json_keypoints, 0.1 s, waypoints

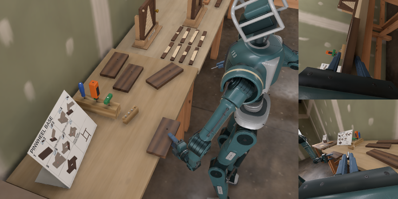R 217 -235 997, 70 71 0, 71 -70 0, 8. L 356 258 810, 82 -57 0, -1 -1 -100, 44. Base. Camera 26 1328 2240, 27 -65 -71, -93 -37 -2
{"right": {"points": [132.1, -320.7, 996.6, 206.5, -225.4, 996.8, 226.6, -245.4, 996.8]}, "left": {"points": [257.0, 326.1, 810.5, 355.4, 257.7, 777.9, 356.3, 258.5, 842.0]}, "base": [0.0, 0.0, 0.000]}

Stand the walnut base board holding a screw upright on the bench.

{"right": {"points": [132.4, -320.9, 996.2, 209.7, -228.6, 996.4, 224.1, -242.8, 996.4]}, "left": {"points": [256.1, 325.4, 810.2, 354.9, 257.4, 798.5, 355.3, 257.8, 820.9]}, "base": [-0.2, 0.7, 0.000]}
